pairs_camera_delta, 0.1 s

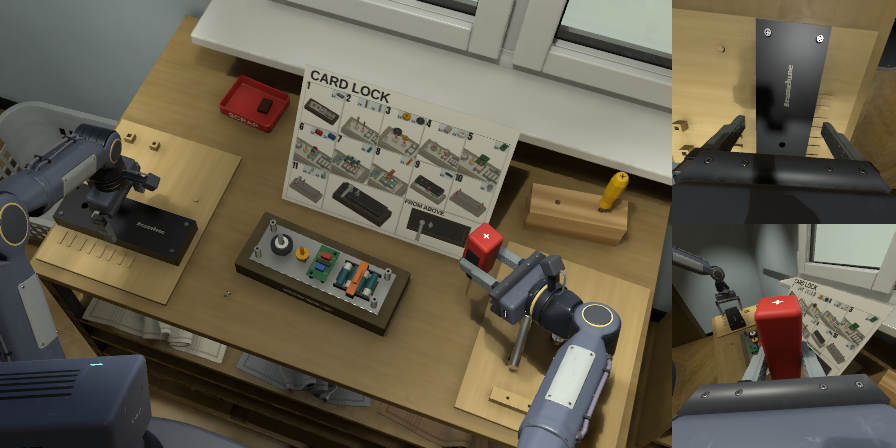R 230 53 1270, -64 -47 61, 74 -58 33, 42. L -416 -24 1546, -1 49 87, -35 81 -47, 110. Base. Camera 1413, 1 -49 -87

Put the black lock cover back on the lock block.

R: position x=+0 y=+0 z=-1 rotation rx=+0.1 ry=-0.1 rz=+0.0 grip=-10 | L: position x=-9 y=+12 z=+28 rotation rx=+0.3 ry=+0.0 rz=-0.3 | base forward=+0 left=+0 turn_left=+0.0
